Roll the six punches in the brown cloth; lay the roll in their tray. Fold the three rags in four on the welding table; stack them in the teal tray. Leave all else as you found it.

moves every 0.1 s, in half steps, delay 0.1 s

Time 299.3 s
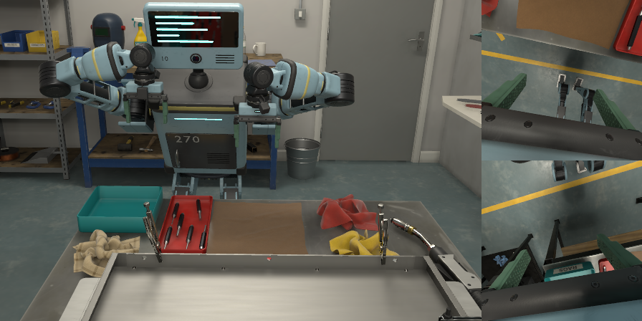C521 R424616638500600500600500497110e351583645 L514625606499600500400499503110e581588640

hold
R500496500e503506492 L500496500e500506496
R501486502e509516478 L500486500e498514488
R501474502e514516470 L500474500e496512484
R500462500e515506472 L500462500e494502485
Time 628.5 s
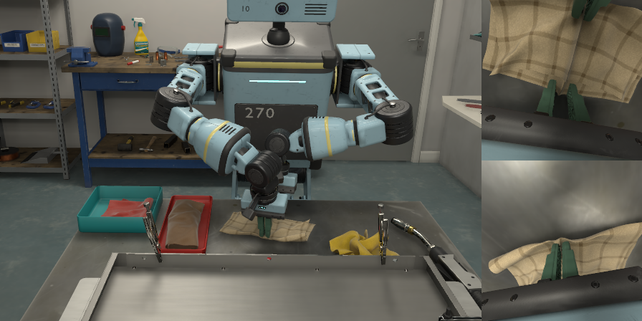C521 R518662538506596526403499525005e456585566 L525663563496599489403499526020e603591562

L500504500500500500490
L500504500500500500490
L500504500500500500495
L502504499500500500495
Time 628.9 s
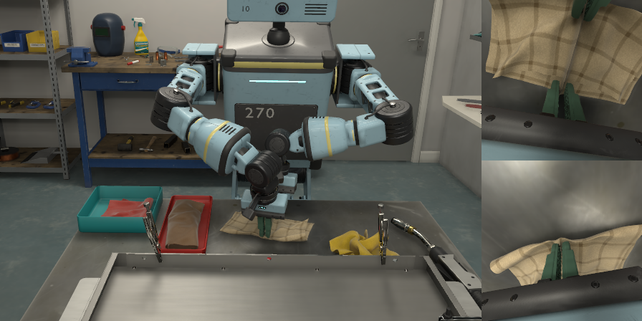C521 R518662538506596526403499525005e456585566 L525663563496599489403499526007e603591562

hold
hold
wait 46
R500496500 L501494497
R500486500 L502486499499502498500
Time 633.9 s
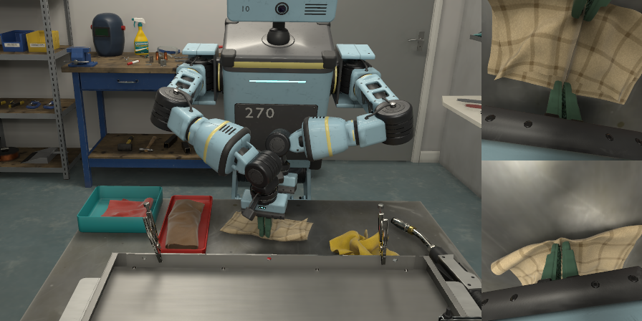C521 R518662538506596526403499525004e456585566 L525663563495599489403498526003e603591562

R499474498500502500495 L500474500
R499466498 L498466501500502500500
R500462500 L500460500
R499460498500502500500e496470500 L501458502
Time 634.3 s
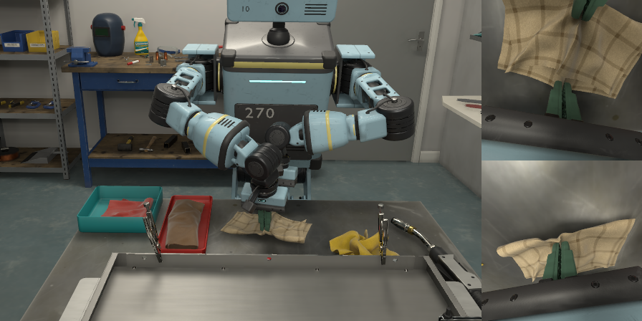C521 R518656538506596526403499526002e455582566 L525657563496599488404499527003e603588561

R501458497 L500458500
R501458497 L500458500502502499500
R499458498 L501458502
R497456499500498500500 L499456503500498500500
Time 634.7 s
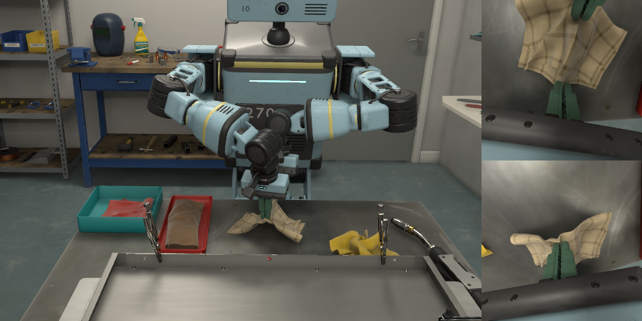C521 R518646537507596526404499527002e454575566 L525647563496599489404499528003e604582561

R498454501500496500500 L495454503500496500500
R498454501500494500500 L491454505500494500500
R497454499500492500500 L488456504500492500500
R494460501500492500500 L488460504502492499500
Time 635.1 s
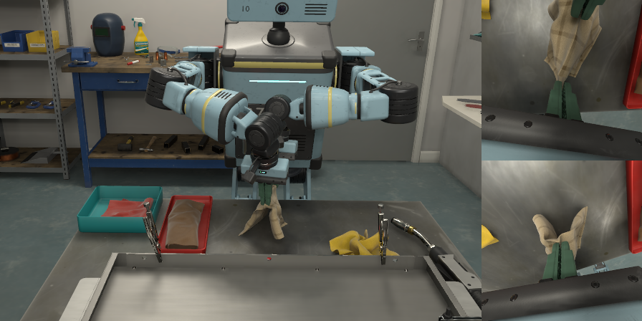C521 R518636538506596526403500523002e453570567 L524637564496599488403499524003e603577561

R492466502500492500500 L485466506500492500500
R488472504500492500500 L481472507500492500500
R485476506500490500500 L473476509500490500500
R477478507500490500500 L467478510502490499500
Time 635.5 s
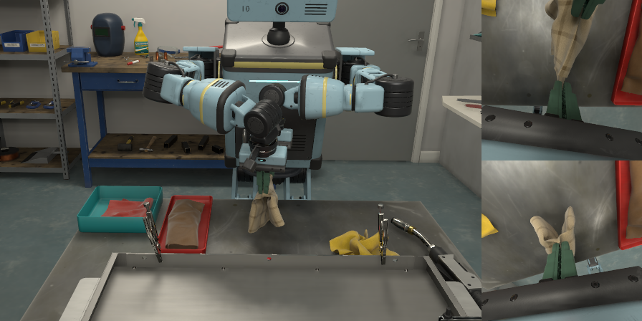C521 R516630538505596526402500517002e451567567 L521631565497599488402499518003e600574561

R473480509500490500500 L463480512500490500500
R473482509500490500500 L463482512500490500500
R480488508501492502500 L472488510500492500500
R485492506501494502500 L480492506501494502500
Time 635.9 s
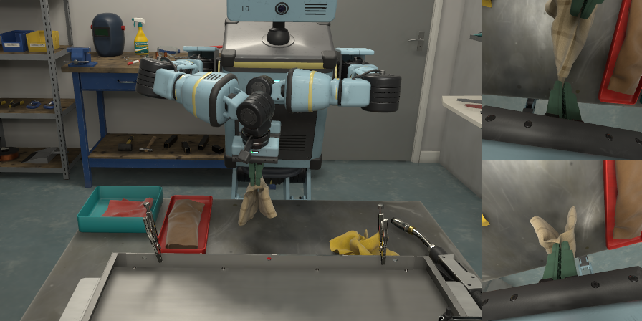C521 R510626541503596526400500510002e447565569 L513627568498599488401499511003e591571561

R492498502 L490496503
L496498502
hold
R500500500
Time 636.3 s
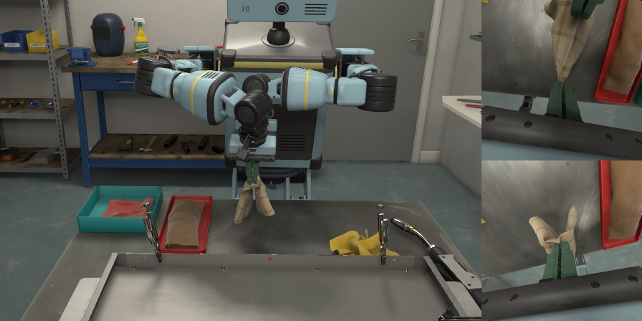C521 R509625541501596527400499508002e445564569 L511626568498599488400499509003e589571561

hold
hold
hold
hold
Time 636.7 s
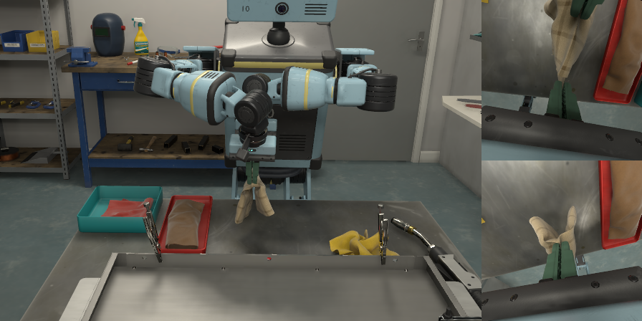C521 R509625541501596527400499508002e445564569 L511626568498599488400499509003e589571561

hold
hold
hold
hold
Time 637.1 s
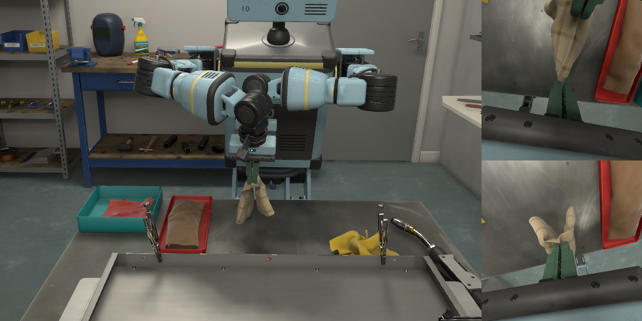C521 R509625541501596527400499508002e445564569 L511626568498599488400499509003e589571561

hold
hold
hold
hold
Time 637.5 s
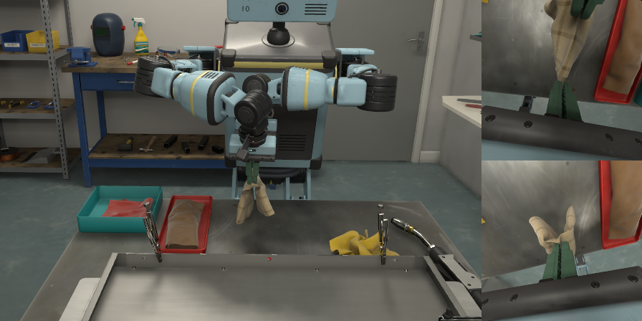C521 R509625541501596527400499508002e445564569 L511626568498599488400499509003e589571561

hold
hold
hold
R518500500 L519500502499498498500e513492500
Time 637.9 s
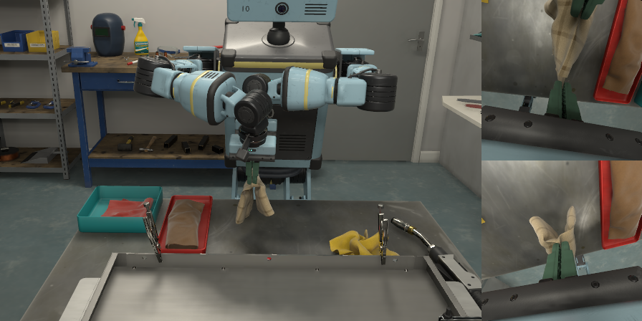C521 R509625541501596527400499508002e445564569 L511626568498599488400499509003e589571561

R539500502499498498500 L538502503e536488500
R554500504 L552502505497498499500e547494500
R558500504 L556500505
R561500505499498498500 L559500505497498499500
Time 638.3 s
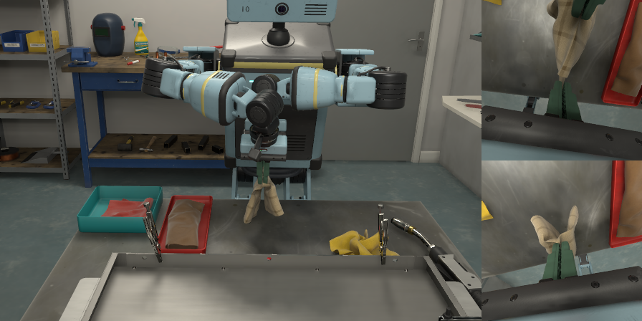C521 R517625542502596527400500507002e450565568 L519626569498599486400500508003e595569561

R565500504499496498500 L561500505497498499500
R565502504 L564500505496498497500
R565502504499498498500 L564502505496498497500
R564500505498498496500 L559502505496498497500
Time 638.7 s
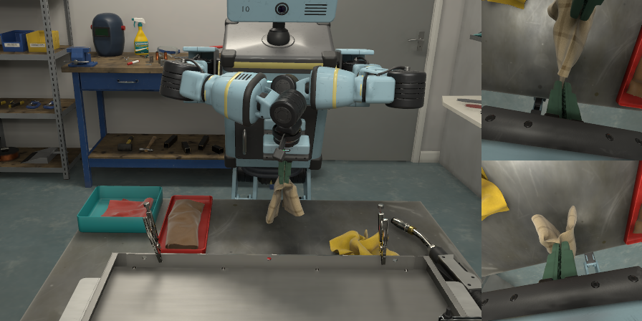C521 R533625543502596527400501505002e465566566 L534626569500599483400501506003e610569562

R559500505498498496500 L556502505498496496500
R554502504500498496500 L552500505497496495500
R547502503500498496500 L545502504497498495500
R535502502500498496500 L533502503
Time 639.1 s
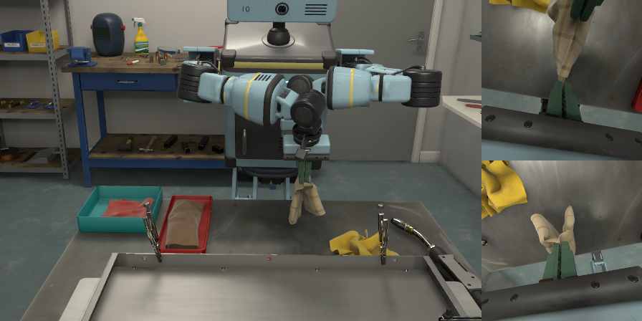C521 R545626544505596527400504504002e475568566 L546627570503598481400504504003e620569565

R525504501499498494500 L524504503498500496500
R509508500498500492500 L510508502498500492500
R494514501498500492500 L494514501499500489500
R473528500500500487500e450510494 L473526500500500487500e443500482
